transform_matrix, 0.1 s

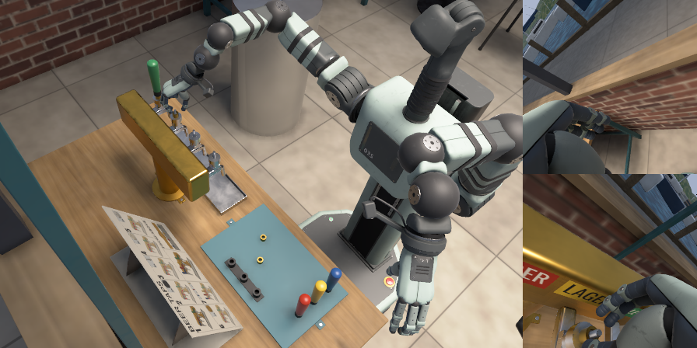R 475 -500 292, 0 0 -100, 88 -48 0, 24, tips 13 20 105, 20 57 106, 5 56 106, -8 34 54. L 498 301 542, 1 0 -100, -66 -75 -1, 81, tips 13 10 103, 18 -89 104, 3 -89 105, -11 -90 102. Base. Camera 862 337 1237, -39 -43 -81, -80 60 7
right matrix: 0.482 0.876 0.001 0.475 0.876 -0.482 0.004 -0.500 0.004 -0.001 -1.000 0.292; gripper: 0.024; thumb: 0.013 0.020 0.105; index: 0.020 0.057 0.106; middle: 0.005 0.056 0.106; ring: -0.008 0.034 0.054
left matrix: 0.750 -0.661 0.008 0.498 -0.661 -0.750 0.001 0.301 0.006 -0.006 -1.000 0.542; gripper: 0.081; thumb: 0.013 0.010 0.103; index: 0.018 -0.089 0.104; middle: 0.003 -0.089 0.105; ring: -0.011 -0.090 0.102
base: 0.000 0.000 0.000

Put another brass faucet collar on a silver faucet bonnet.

right matrix: 0.363 0.932 0.000 0.465 0.932 -0.363 0.005 -0.460 0.005 -0.002 -1.000 0.312; gripper: 0.029; thumb: 0.013 0.018 0.105; index: 0.020 0.061 0.106; middle: 0.005 0.060 0.105; ring: -0.008 0.034 0.055
left matrix: 0.750 -0.661 0.008 0.498 -0.661 -0.750 -0.001 0.301 0.007 -0.005 -1.000 0.542
